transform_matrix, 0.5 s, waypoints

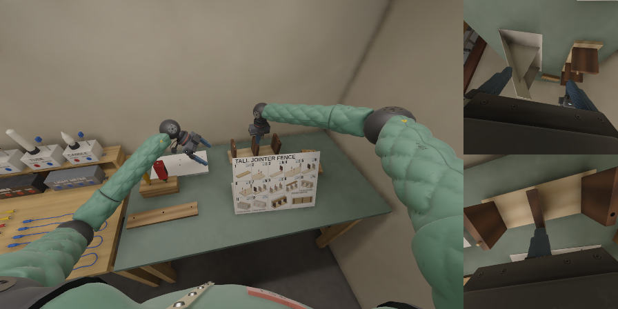R 905 -96 152, 0 0 -100, 25 -97 1, 0. L 711 166 231, 1 -70 -71, 100 1 0, 110. Base. Camera 137 7 861, 68 4 -74, 7 -100 0
right matrix: 0.967 0.255 0.005 0.905 0.255 -0.967 -0.005 -0.096 0.003 0.006 -1.000 0.152; gripper: 0.000
left matrix: -0.006 1.000 0.007 0.711 0.710 0.009 -0.705 0.166 -0.705 0.001 -0.710 0.231; gripper: 0.110
base: 0.000 0.000 0.000

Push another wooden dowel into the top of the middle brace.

right matrix: 0.967 0.254 -0.001 0.905 0.254 -0.967 -0.005 -0.104 -0.002 0.005 -1.000 0.155; gripper: 0.015
left matrix: -0.007 1.000 0.005 0.715 0.709 0.008 -0.705 0.166 -0.705 -0.001 -0.709 0.229
base: 0.000 0.000 0.001
